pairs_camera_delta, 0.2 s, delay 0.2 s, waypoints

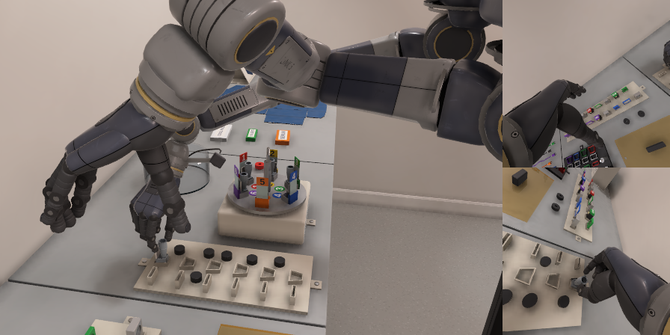R -184 151 924, -2 90 44, -48 38 -79, 14, tips 15 26 124, 15 67 125, 6 44 74, -10 40 66, -21 39 60. L -129 50 466, -1 90 44, 98 9 -16, 96, tips 15 12 123, 21 -106 124, 4 -106 125, -13 -107 122, -28 -104 102. Base. Camera 612, 1 -90 -44

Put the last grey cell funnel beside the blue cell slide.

R: position x=+0 y=+2 z=+1 rotation rx=+0.0 ry=+0.0 rz=+0.0 grip=-11 thumb thumb_x=+0 thumb_y=+8 thumb_z=+0 index index_x=+1 index_y=-8 index_z=+0 middle middle_x=+0 middle_y=+0 middle_z=+0 ring ring_x=+0 ring_y=+0 ring_z=+0 little little_x=+0 little_y=+0 little_z=+0 | L: position x=+0 y=+0 z=+0 | base forward=+0 left=+0 turn_left=+0.0
